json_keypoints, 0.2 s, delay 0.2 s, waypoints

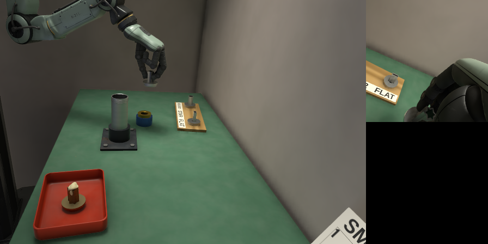R 459 -224 991, 3 -1 -100, 87 -48 3, 12, tips 20 41 149, 31 73 150, 8 71 149, -14 52 68. Camera 208 -1134 1245, 36 84 -41, 93 -35 10
{"arm": {"points": [455.4, -222.8, 1111.4, 445.1, -216.4, 990.9, 473.3, -232.0, 992.0], "thumb": [19.7, 40.6, 148.7], "index": [30.7, 72.7, 149.5], "middle": [7.7, 71.2, 149.5], "ring": [-14.2, 52.1, 67.6]}}

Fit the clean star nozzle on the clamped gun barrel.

{"arm": {"points": [369.4, -270.9, 1116.0, 362.9, -267.3, 995.8, 380.6, -278.0, 996.3], "thumb": [20.7, 54.0, 144.6], "index": [29.8, 67.8, 147.9], "middle": [7.4, 64.5, 146.7], "ring": [-14.2, 51.5, 67.5]}}
